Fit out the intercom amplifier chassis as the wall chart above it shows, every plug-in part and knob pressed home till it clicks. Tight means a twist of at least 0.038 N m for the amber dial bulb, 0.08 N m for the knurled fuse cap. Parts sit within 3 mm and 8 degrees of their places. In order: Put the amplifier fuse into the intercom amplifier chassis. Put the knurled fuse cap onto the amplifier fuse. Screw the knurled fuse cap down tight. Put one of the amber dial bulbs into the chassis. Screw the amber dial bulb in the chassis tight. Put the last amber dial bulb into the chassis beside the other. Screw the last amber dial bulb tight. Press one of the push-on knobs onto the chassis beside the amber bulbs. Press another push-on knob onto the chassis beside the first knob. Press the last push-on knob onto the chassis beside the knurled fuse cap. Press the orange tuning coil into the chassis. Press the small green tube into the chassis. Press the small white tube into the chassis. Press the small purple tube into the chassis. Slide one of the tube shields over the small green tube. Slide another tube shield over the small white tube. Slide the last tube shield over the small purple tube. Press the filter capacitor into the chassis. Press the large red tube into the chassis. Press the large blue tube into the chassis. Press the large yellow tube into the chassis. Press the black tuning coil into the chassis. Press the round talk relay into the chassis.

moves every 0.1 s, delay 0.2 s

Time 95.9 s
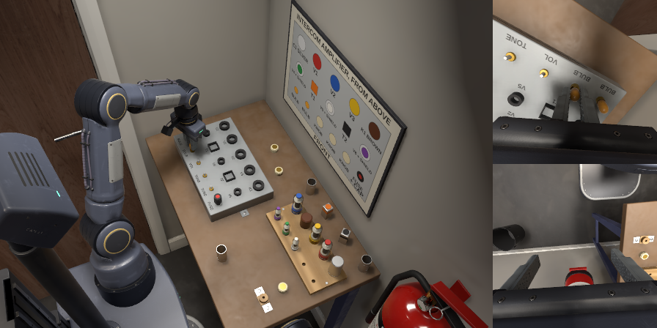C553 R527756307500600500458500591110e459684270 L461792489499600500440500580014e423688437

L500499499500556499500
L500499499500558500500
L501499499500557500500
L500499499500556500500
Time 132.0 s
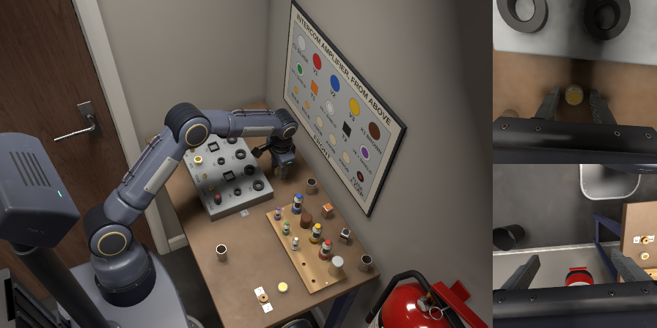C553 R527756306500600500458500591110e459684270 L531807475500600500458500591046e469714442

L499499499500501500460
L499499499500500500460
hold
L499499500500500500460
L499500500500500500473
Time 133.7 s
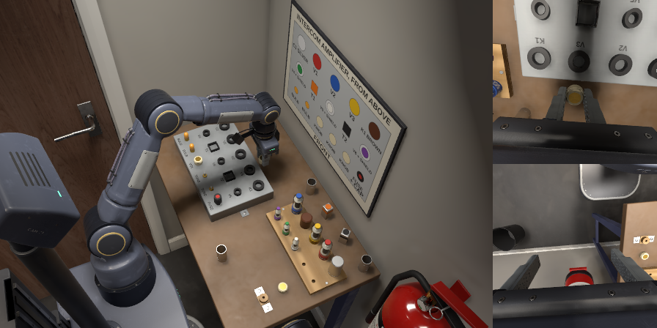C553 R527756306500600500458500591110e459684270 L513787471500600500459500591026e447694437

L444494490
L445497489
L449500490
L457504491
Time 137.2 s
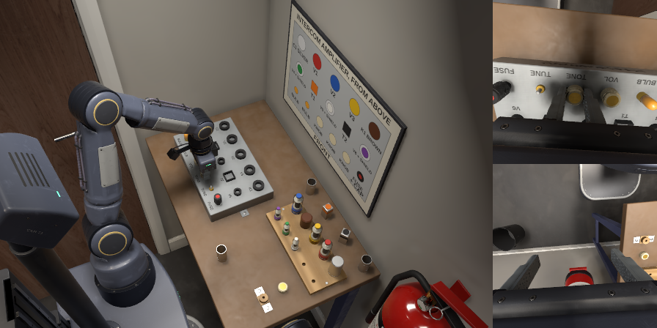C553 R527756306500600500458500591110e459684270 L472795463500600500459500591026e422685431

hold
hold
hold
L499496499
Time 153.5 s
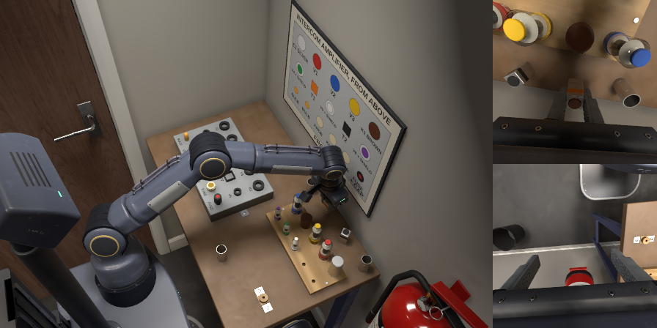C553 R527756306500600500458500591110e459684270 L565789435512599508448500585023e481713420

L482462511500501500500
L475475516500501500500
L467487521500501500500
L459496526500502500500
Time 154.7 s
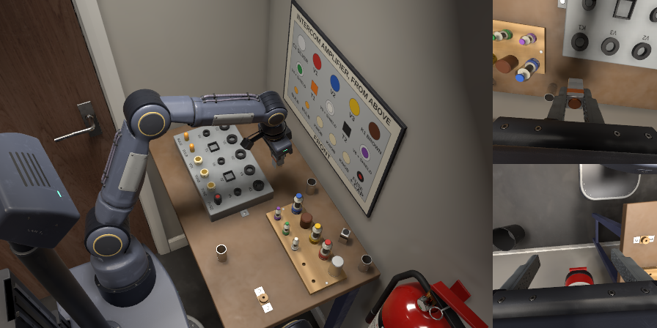C553 R527756306500600500458500591110e459684270 L523772463512599507454500589023e443690432

L452503531
L452504530500501500500
L452505531500501500500
L453506530500501501500
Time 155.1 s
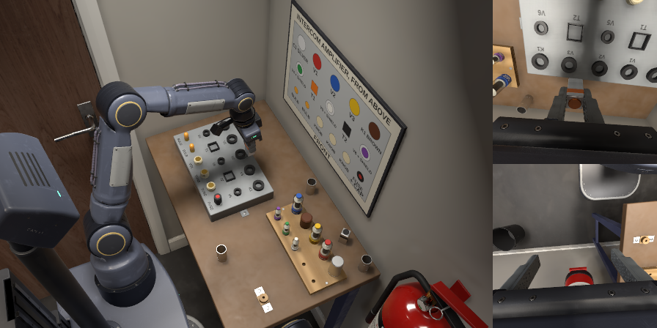C553 R527756306500600500458500591110e459684270 L503773476513599507456500590023e431688434

L457508528500502501500
L464511523
L471512518500501500500
L482511510
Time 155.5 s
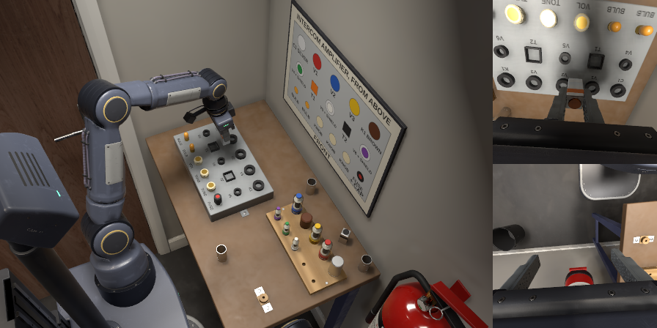C553 R527756306500600500458500591110e459684270 L484777489513599506458500591023e424688436

L492509504
L497506500
hold
hold
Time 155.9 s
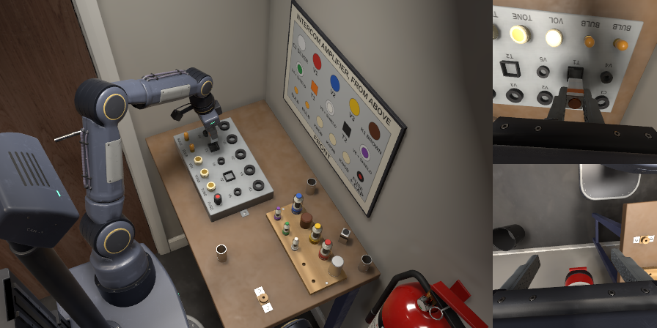C553 R527756307500600500458500591110e459684270 L478781492513599506458500591023e424688437

hold
hold
hold
L500499499
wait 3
L499505499
L499510498
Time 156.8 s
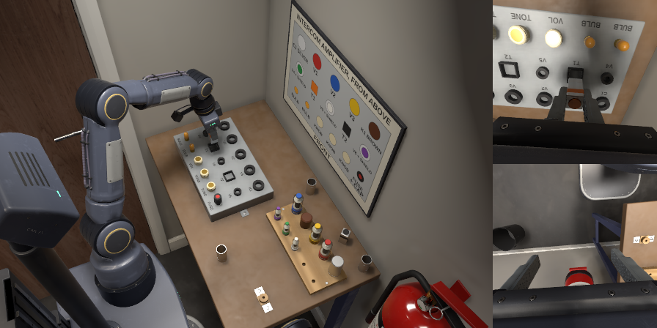C553 R527756307500600500458500591110e459684270 L478782492513599506458500591023e424688437

L499514499
L499513500
L499510499
L499506499
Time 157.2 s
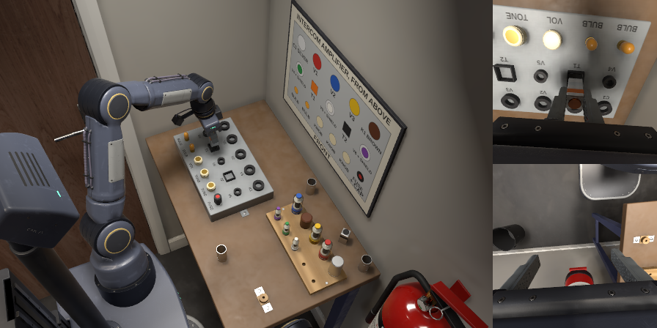C553 R527756307500600500458500591110e459684270 L478787492512599506458500591023e426689438

L499504499
L499504500
L499504500
L499504499
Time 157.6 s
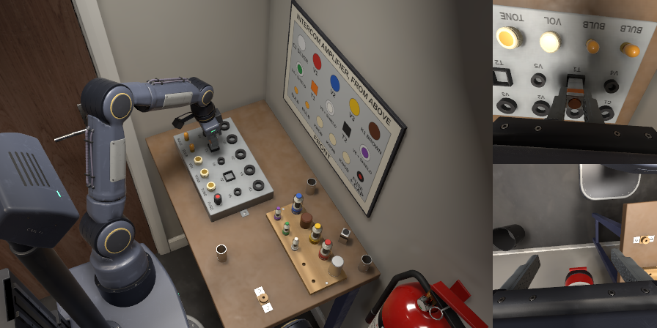C553 R527756307500600500458500591110e459684270 L478789492512599506458500591023e426690439

L500504499
L500505499
L500507499500501500500
L499509499
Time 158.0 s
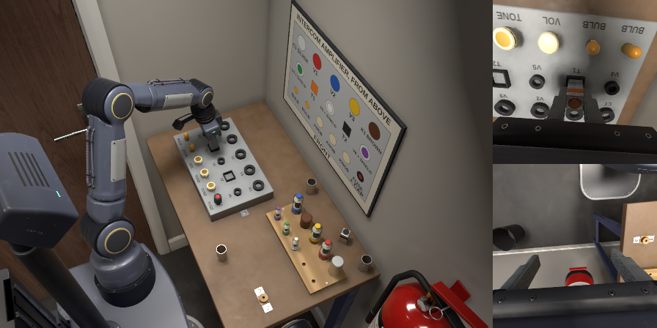C553 R527756306500600500458500591110e459684270 L478790492513599506458500591023e427690440

hold
hold
L500503499
L500499499
L500498499
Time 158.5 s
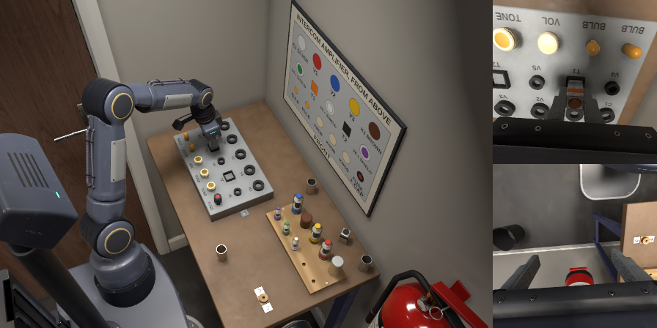C553 R527756306500600500458500591110e459684270 L478790492513599506459500591023e427690440

hold
hold
L500498499500500500513
hold
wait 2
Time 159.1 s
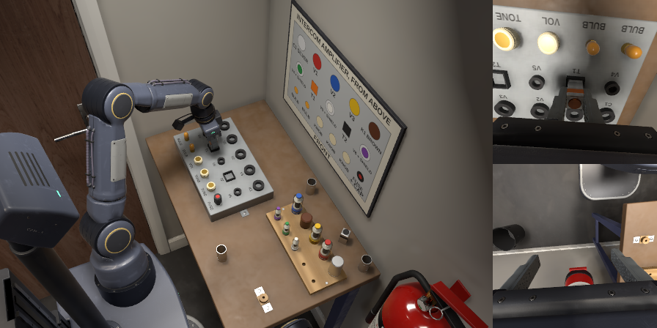C553 R527756307500600500458500591110e459684270 L478790492513599506458500591023e426690439

hold
L498494500
L498487499
L499478499
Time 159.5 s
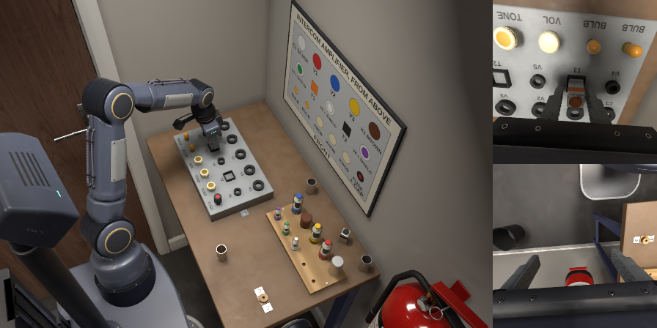C553 R527756307500600500458500591110e459684270 L478790492512599506459500591036e426690439

L501474497500500500497
L507476489
L515483479499500502500
L523490468
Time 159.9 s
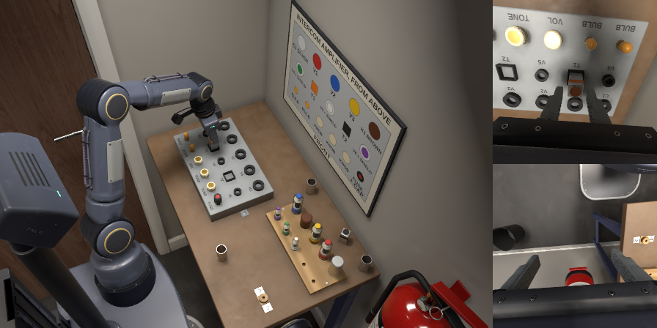C553 R527756307500600500458500591110e459684270 L479781491513599506458500591036e423688436

L529495460499500502500
L531499457499500502500
L532501455499500502500
L532503455499500502500
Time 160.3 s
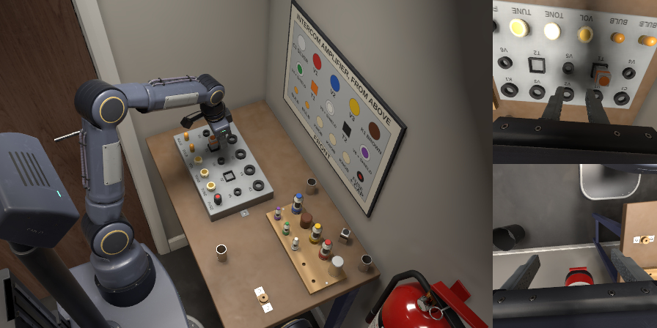C553 R527756306500600500458500591110e459684270 L489778477510599505458500591033e426686433

L532503455
L532504456499500501500
L532504456499500501500
L533504455498500502500
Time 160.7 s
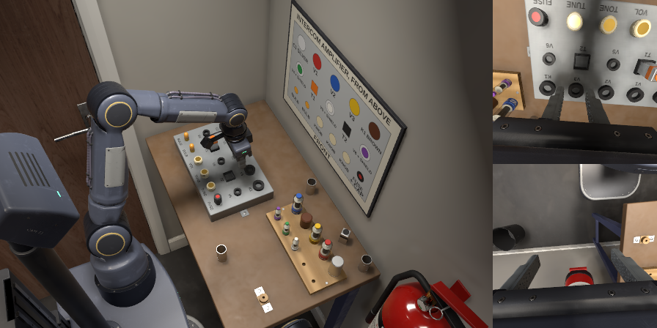C553 R527756306500600500458500591110e459684270 L503779459507600504458499591033e434687431

L532504456
L532504456499501502500
L531504457
L531505457499500501500
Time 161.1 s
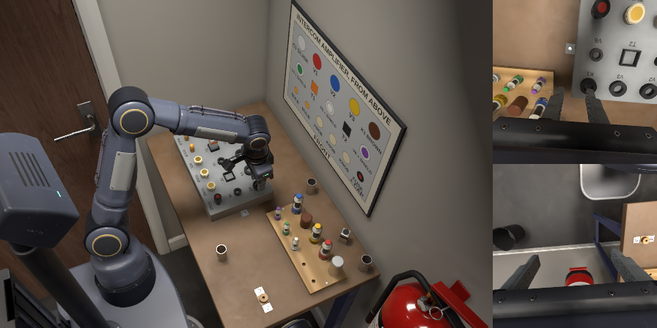C553 R527756306500600500458500591110e459684270 L517781440504600502458500591033e446689427

L529506460499500502500
L524506467499500502500
L517506475499500501500
L510506484
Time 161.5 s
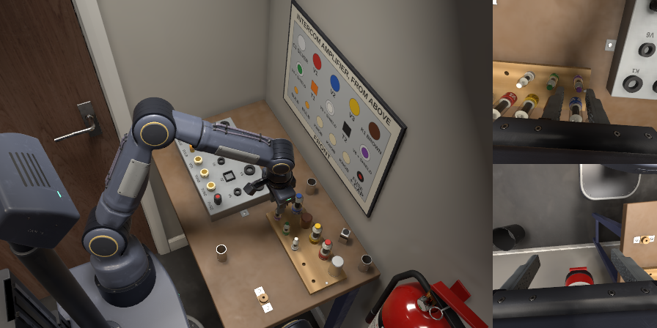C553 R527756306500600500458500591110e459684270 L530783423501600501459499591033e458693422

L504506493499500500500
L501504498
hold
hold
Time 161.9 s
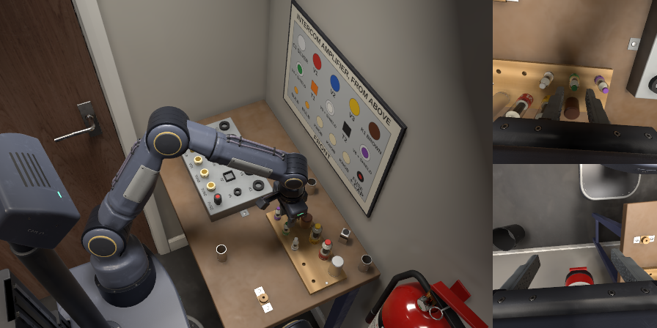C553 R527756306500600500458500591110e459684270 L534786417500600500459500591033e462695420

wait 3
L498499501
hold
hold
L499500501
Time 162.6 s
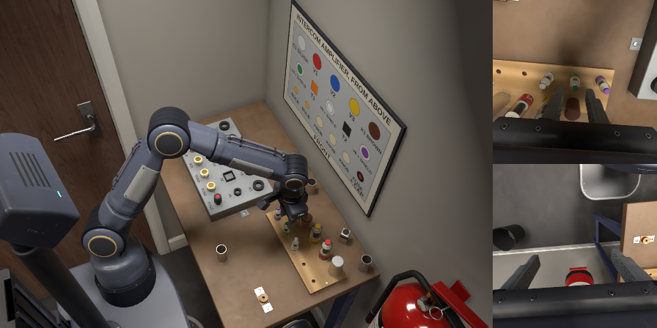C553 R527756306500600500458500591110e459684270 L534786417500600500459500591033e462695420

hold
hold
L500503500
L500508499
L499515500
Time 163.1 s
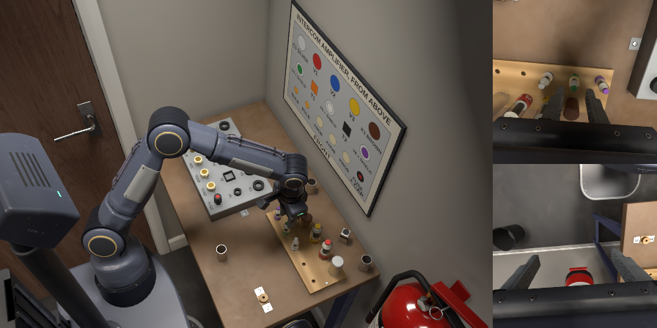C553 R527756306500600500458500591110e459684270 L534787418500600500459500591033e462695420

L499521500
L499522500
L499520500
L499514500
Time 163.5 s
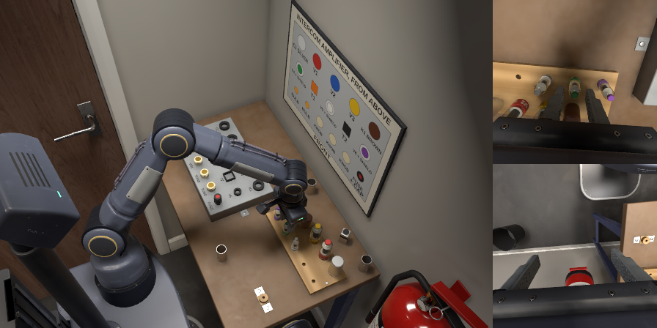C553 R527756306500600500458500591110e459684270 L534795417500600500459500591033e466698421

L499508500
hold
hold
L499499500500500500467
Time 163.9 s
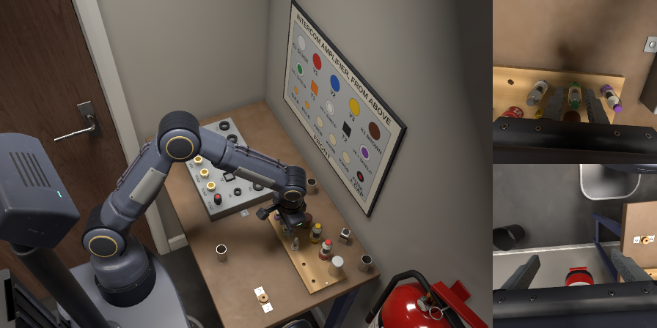C553 R527756306500600500458500591110e459684270 L534799417500600500459500591033e467699421

hold
hold
hold
hold
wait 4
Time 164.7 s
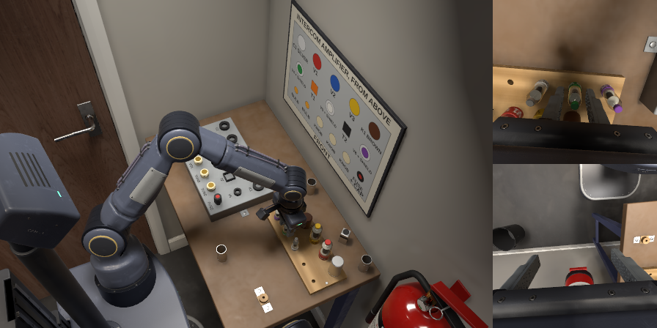C553 R527756306500600500458500591110e459684270 L534799417500600500459500591019e467699421

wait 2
L499494500
L499486500
L498473501
L497462502
